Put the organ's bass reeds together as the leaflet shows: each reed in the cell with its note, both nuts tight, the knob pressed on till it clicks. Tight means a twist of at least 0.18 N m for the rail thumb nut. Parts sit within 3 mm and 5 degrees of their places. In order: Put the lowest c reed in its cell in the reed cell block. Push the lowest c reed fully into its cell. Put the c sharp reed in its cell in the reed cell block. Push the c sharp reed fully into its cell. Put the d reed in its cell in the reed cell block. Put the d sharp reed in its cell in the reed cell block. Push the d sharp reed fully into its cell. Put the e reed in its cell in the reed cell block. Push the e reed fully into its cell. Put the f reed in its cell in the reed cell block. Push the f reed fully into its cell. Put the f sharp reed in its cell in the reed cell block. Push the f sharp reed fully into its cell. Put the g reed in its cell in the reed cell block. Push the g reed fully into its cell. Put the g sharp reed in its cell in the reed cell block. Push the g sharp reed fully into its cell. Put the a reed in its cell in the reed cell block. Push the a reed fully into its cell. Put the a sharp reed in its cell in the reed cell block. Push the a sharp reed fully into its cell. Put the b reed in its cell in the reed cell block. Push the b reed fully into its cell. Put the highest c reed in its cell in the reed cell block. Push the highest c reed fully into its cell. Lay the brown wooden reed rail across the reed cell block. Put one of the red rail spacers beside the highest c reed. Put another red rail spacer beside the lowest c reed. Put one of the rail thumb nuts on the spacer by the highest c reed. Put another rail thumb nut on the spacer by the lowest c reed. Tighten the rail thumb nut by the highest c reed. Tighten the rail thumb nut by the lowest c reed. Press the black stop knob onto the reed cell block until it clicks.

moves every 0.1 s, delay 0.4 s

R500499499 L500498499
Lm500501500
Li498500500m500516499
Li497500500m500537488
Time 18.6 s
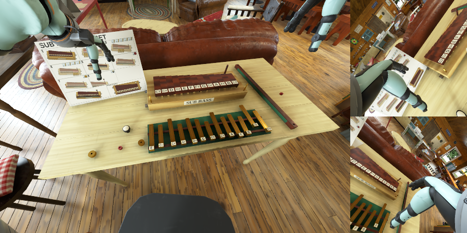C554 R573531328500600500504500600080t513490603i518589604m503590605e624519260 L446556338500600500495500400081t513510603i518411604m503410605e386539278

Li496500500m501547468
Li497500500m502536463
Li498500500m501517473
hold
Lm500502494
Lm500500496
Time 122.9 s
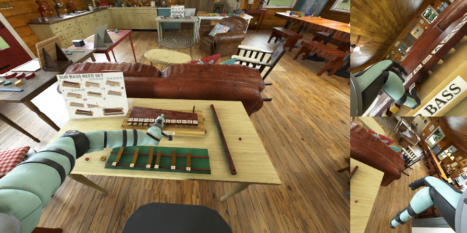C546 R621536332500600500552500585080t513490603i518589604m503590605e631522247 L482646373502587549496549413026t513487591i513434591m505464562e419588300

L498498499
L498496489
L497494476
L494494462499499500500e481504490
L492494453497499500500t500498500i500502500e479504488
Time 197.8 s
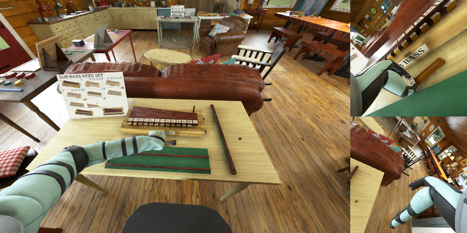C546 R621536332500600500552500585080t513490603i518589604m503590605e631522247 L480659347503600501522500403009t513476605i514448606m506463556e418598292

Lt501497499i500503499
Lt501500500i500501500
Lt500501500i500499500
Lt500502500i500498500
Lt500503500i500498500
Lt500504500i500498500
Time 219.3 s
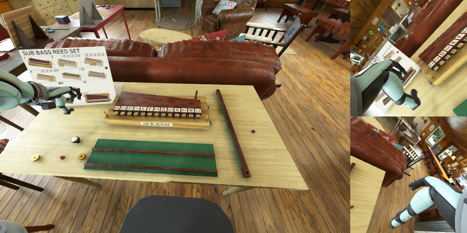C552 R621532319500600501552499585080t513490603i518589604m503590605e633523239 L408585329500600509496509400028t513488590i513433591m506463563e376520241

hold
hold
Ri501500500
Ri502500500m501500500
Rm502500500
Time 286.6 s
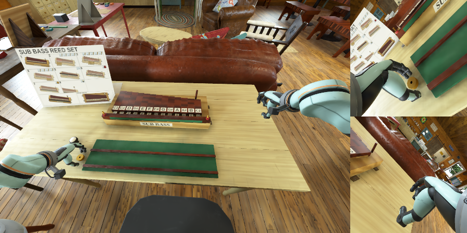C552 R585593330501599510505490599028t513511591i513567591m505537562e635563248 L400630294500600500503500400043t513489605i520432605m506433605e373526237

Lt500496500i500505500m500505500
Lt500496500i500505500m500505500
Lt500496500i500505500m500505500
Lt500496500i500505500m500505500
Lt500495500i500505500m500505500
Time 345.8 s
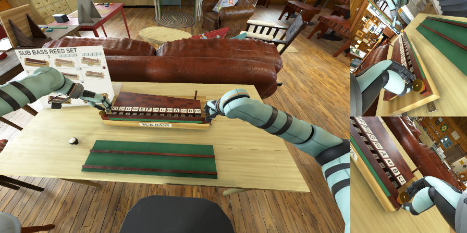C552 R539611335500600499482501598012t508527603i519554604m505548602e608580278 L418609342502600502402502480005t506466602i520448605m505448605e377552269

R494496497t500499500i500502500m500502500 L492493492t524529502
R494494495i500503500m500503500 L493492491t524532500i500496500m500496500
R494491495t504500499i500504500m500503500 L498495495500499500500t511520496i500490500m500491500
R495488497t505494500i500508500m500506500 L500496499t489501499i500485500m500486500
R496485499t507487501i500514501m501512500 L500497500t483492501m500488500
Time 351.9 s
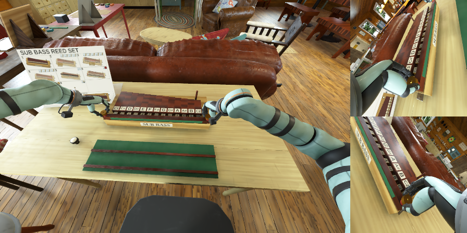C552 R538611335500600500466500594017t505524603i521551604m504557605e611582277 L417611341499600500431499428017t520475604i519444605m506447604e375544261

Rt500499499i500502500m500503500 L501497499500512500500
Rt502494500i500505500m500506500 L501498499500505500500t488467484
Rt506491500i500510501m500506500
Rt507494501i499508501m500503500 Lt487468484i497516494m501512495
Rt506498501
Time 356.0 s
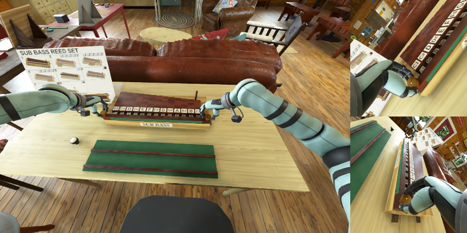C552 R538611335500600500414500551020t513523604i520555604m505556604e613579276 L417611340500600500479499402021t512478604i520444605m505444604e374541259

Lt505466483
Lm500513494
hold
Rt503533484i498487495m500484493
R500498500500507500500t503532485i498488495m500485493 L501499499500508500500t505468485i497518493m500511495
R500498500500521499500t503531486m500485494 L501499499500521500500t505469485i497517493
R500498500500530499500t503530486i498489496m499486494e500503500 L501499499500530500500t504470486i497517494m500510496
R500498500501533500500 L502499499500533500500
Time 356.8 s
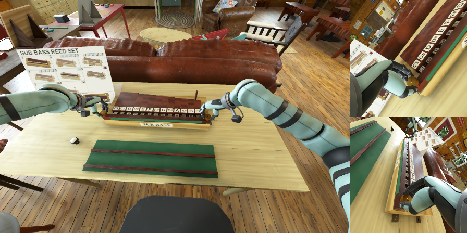C552 R539611335500600500414500551017t513524604i520553604m505555604e613579276 L417611340500600500479499402017t512476604i521445605m504447604e374541259

R501498501501533500500t508529488i498491497 L502498500500533500500t500469486i496520493m501511496
R502498502501533500500t511528488 L503498500500533500500e504512513
R503498502501526500500t514528489i498493498 L504498499500526500500t495470486i496521492m501510495
R503498501501514500500t516527489i498494498 L505498498500513500500t491472487m501508496
Rt518526490m499485494 L505498497500504500500t488474488i497520493m501505497
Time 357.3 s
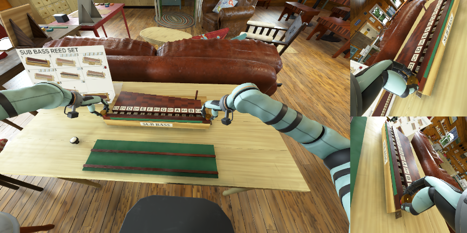C552 R538611334501600500440501580017t507525603i520551604m506557605e613580276 L417610340499600500443499418016t518474604i522443605m504447604e374541260

Rt519525490i497496498m499486494 Lt486476489i496519493
R503498501500501500500t520523491 Lt485477490m501504498
Rt520523492i497497499m500487495 Lt484477490i497518494m502503498
Rt520524491i498496499 Lt484477490
Rt510513497i499497499m500493498 Lt494488496i499510497m501502499
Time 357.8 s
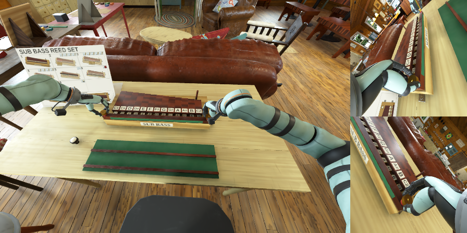C552 R539611334500600500471500596016t503525603i521550604m505557605e611581277 L417610341500600500418500442014t524473603i521443605m504450603e376545262

R503498501t498501500i500499500m499500500 Lt501500500i499500500m500501500
Rt492497500i500501500m499501500 Lt501500500i500499500m500499500
Rt491497499i500503500m500502500 Lt500501500i500498500m500498500
Ri500503500m500502500 Lt499501500i500498500m500497500
Rt495499499i500503500m500503500 Lt499502500i500497500m500495501
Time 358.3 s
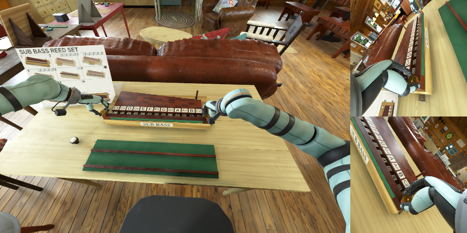C552 R538611334500600500471500596015t515525604i520550604m505557605e611580278 L417610341500600500419500442015t523474604i520442605m504450603e376545262

Rt500493500i500510501m500508500 Lt494510500i500493500m500486502
Rt505491500i500514501m500508500 Lt491512500i500493500m501483501
Rt506493501i499511501m501504500 Lt490509500i500497500m502488501
Rt505498500i499504500 Lt494504501m502496501
Rt503500501 Lt497500501
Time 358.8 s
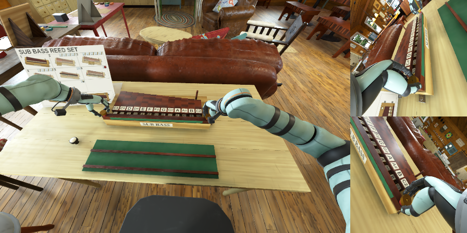C552 R539611334500600500472500596024t505520604i521554604m505560605e611580277 L417610340500600500418500443021t524477604i520439606m503448603e376545262

Rt502501500 Lt498499500m501501500
hold
hold
Rt501500500
R501496499 L500495499
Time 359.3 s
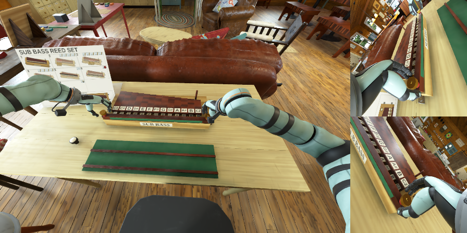C552 R538611335500600500472500596041t511512604i520566605m506566605e610580278 L417610340500600500418500443041t514488605i520434606m505434606e375545262

R501485499 L500483499
R503473498t500498500i500502500m500502500 L499470498500499500500t500503500i500497500m500497500
R514467497501503500500 L493470492500493500500t500505500i500495500m500495500
R528468496502506501500 L488477486501487500500
R539479494502508501500 L484488482501484500500
R547490494502509500500 L481499481501483499500
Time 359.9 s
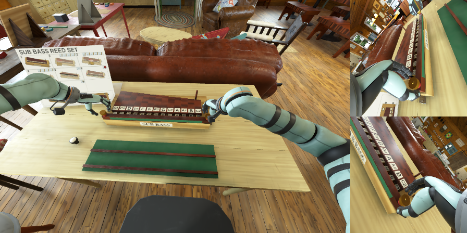C552 R538608335500600500472500596040t513513604i520566605m506566605e611579278 L417607340500600500418500443040t513487604i520434606m505434605e375544262

R550495494503510500500 L480504481501482499500
R550496494503510500500e524491465 L481505482500482500500
R550496494503510500500 L481505482500482500500
R548496495503510500500 L480505481501482499500
R542496495502508500500 L480505481501482499500
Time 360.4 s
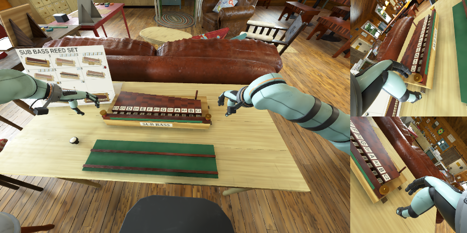C552 R555595333500600504483496598043t512511604i520567605m506568605e622569271 L409599333500600502434501425049t513491604i520430606m505429605e373533250

R533497495502506500500 L480507481501481500500
R518498497501504499500 L480510482501481500500
R506498499500502499500 L480513482501482500500
L479517481500482500500
L481519482500483500500
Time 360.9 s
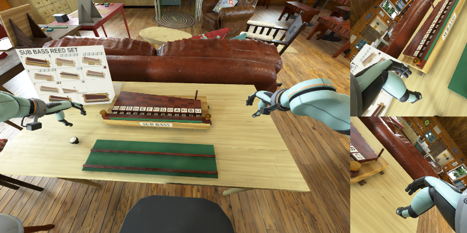C552 R581594331500600509501491600043t512511604i520567605m506568605e634561251 L398602324501600503464503407049t513492604i520429606m505429605e373524239

L487520488501488500500
L494519494501494500500
R500499499 L498513497
L500506499
L500502499
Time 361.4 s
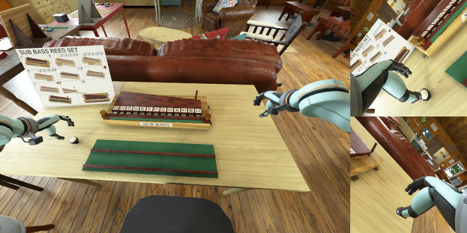C552 R586593331500600510504490599043t512511604i520567605m506568605e635558248 L387611314500600504498504400050t513492604i520429606m505429605e375520234

hold
hold
hold
L500508500
L499517500
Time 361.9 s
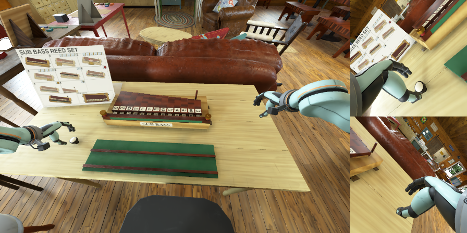C552 R585594331501600510504490599043t512511604i520567605m506568605e635559248 L386618312500600505503505400050t513492604i520429606m505429605e373524235

L499520500
L499518500
L500510499
hold
hold
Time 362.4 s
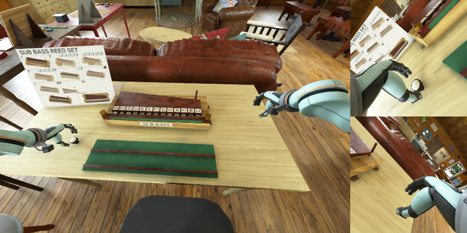C552 R585594331501600510504490599043t512511604i520567605m506568605e635559248 L385623313500600505503505400050t513492604i520429606m505429605e373527237

Lt500496500i500502500m500503500
Lt500494500i500504500m500505500
Lt500494500i500504500m500505500
Lt500495500i500505500m500505500
Lt500496500i500505500m500505500
Lt500496500i500505500m500505500
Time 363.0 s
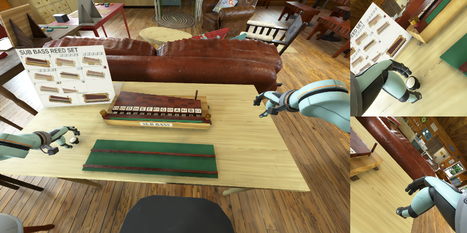C552 R585593331501600510504490599043t512511604i520567605m506568605e635559248 L385627313500600505503505400049t513491604i520430606m505430605e372530240

Li500506500m500505500
Lt500497500i500506500m500505500
Lt500497500i500506500m500505500
Lt500496500i500506500m500505500
Li500503499m500502499
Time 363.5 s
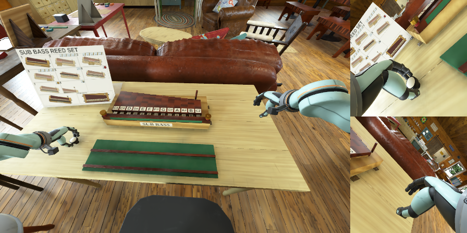C552 R585593331501600510504490599043t512511604i520567605m506568605e635559248 L385627313500600505503505400034t513484604i520437606m505438605e372530240

Lt501488497i499506498m500504498
Lt502479494i499509497m500508496
Lt502478493i499510497m499509497
Lt502478494i499512497m499510497
hold
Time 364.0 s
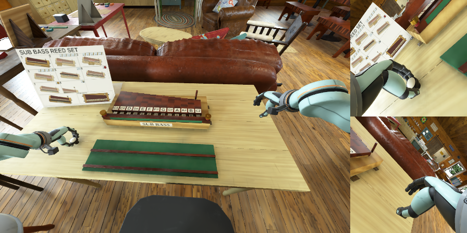C552 R585594331501600510504490599043t512511604i520567605m506568605e635559248 L385627313500600505503505400027t513482605i520443606m505443606e372530240

hold
Lm500510496
hold
L500497499
L500489499
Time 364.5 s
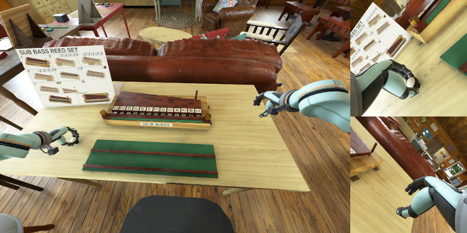C552 R585594331501600510504490599043t512511604i520567605m506568605e635559248 L385627313500600505503505400024t513480604i521443606m505443605e372530240

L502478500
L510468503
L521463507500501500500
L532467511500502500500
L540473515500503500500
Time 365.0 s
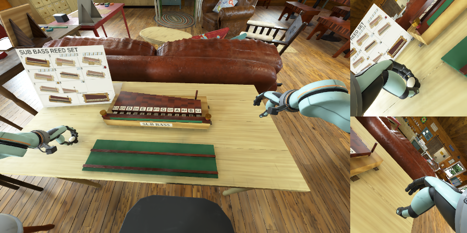C552 R585593331501600510504490599043t512511604i520567605m506568605e635559248 L385624313500600505503505400024t513480604i521443606m505444605e372528239

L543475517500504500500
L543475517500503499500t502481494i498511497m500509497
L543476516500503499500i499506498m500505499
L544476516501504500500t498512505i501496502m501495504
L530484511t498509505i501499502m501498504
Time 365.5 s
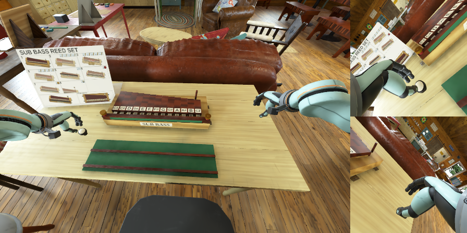C552 R585594331501600510504490599043t512511604i520567605m506568605e635559249 L400607319499600505500505400005t514468602i520451604m505450603e373524237

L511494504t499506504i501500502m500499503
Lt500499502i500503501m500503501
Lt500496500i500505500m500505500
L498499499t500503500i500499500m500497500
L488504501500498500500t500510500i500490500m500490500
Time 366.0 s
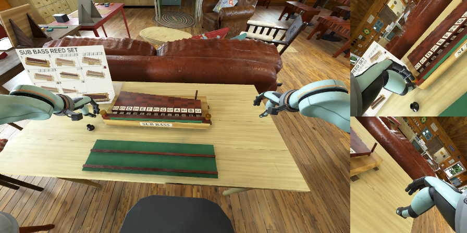C552 R585594331501600510504490599043t512511604i520567605m506568605e635558248 L420597327500600505494505400005t513469604i520452605m506451605e373530247

L476509503499497500500t500515500i500485500m500485500
L466513504499495500500i500487500
L460517505499494500500
L460524505499495500500
L466528505500496500500
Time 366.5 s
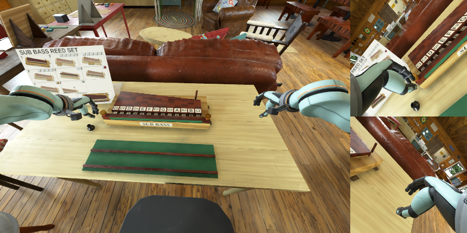C552 R585594331501600510504490599043t512511604i520567605m506568605e635559248 L416599328500600505496505400011t513473605i520450606m505448605e373530247

L477527504
L488523503
L495515501500499501500
L498508500
hold
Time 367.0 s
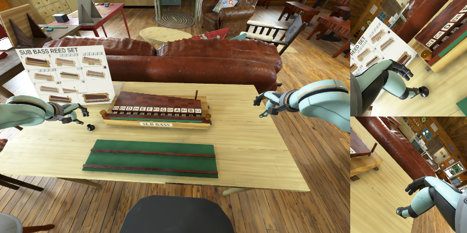C552 R585593331501600510504490599043t512511604i520567605m506568605e635559248 L398610331500600503504503400030t513482604i520439606m506439605e372532246

hold
hold
L500507500501500500500
L500515500502500500500
L500518499502500500500
L500516499
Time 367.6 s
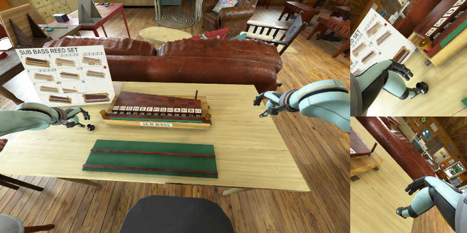C552 R585593331501600510504490599043t512511604i520567605m506568605e635558248 L395618332500600503506503400030t513482604i520439606m506439605e372536249

L501509499
L500502499
hold
Lt500496500i500504500m500503500
Lt500494500i500506500m500505500
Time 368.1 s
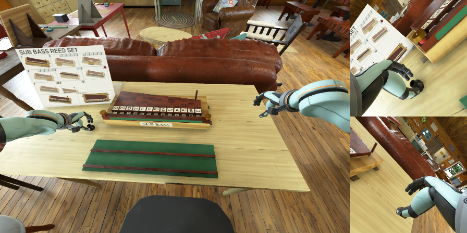C552 R585593331501600510504490599043t512511604i520567605m506568605e635558248 L395626332500600505506505400030t513482604i520439606m506439605e371541251

Li500506500m500505500
Lt500495500i500506500m500505500
Lt500496500i500506500m500505500
Lt500496500i500506500m500505500
Lt500496500i500506500m500505500
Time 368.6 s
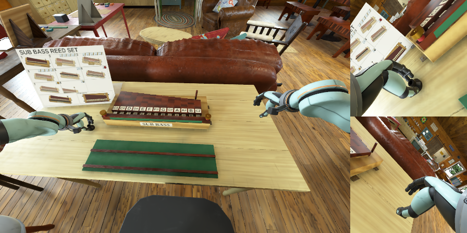C552 R585594331501600510504490599043t512511604i520567605m506568605e635558248 L395627332500600505506505400022t513478604i520444606m506443605e371541251

Lt500501500i499501500m500506500
Lt500494498i499504498m500503498
Lt501487496i498506497m499505497
Lt501483495i499507498
Lt501485495i499506498m500505497
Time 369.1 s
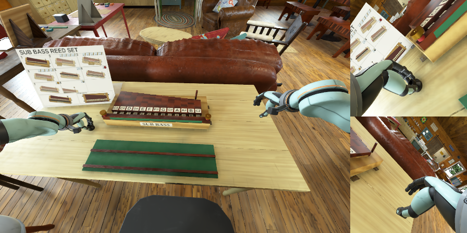C552 R585593331501600510504490599043t512511604i520567605m506568605e635559248 L395627332500600505506505400012t513474605i521451606m506449606e371541251

Li499507498m500507497
hold
Li498508497
Rt500497500i500503500m500502500 L501498499t502486495m500508496
Rm500503500 L500491498
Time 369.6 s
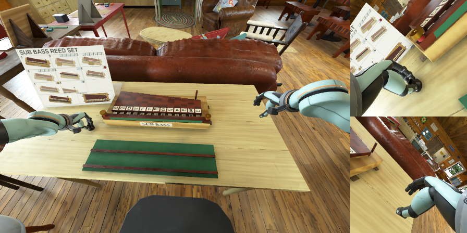C552 R585594331501600510504490599043t512511604i520567605m506568605e635559248 L395627332500600505506505400009t513472604i520451606m505449605e371541251

R499498498500500501500 L500481497m499509496
R494497496499501505500 L501468492t502485495
R488497493498502509500 L503460487500500498500
R482496490497503513500 L515461485499499493500
R479496489497504516500 L528466486497498488500
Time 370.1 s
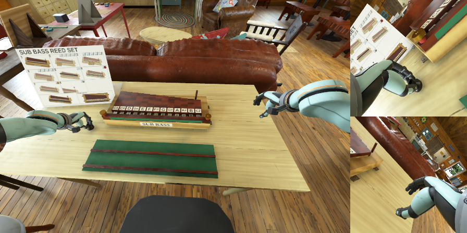C552 R585593331500600510504490599048t512509604i520570605m506570605e635558248 L395624332500600505506505400009t513472604i520452605m506449605e372540250

R478496489497504516500 L536475489495497485500
R477497489496503517500 L541483492495497483500
R477497489496503517500 L543487492495497482500
R477496489496504517500 L544488492495497482500
R477497488496504517500 L543488492496497482500
